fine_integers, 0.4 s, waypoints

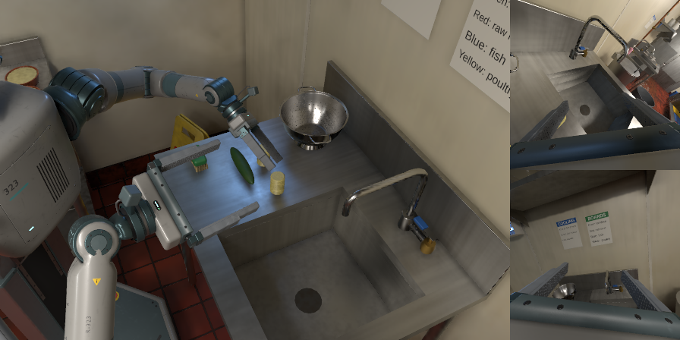R 559 67 1434, 57 82 -7, 76 -55 -35, 128. L 527 437 1092, 78 -32 -53, 8 -80 60, 128. Camera 788 -433 2058, -23 63 -74, 94 35 0
55939,6672,143350,-17521,-5540,-13495,12800,52722,43690,109214,23162,4681,10861,12800

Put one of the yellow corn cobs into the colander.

55943,6688,143335,-17508,-5535,-13505,12800,52748,46790,106995,25226,3796,11580,12800
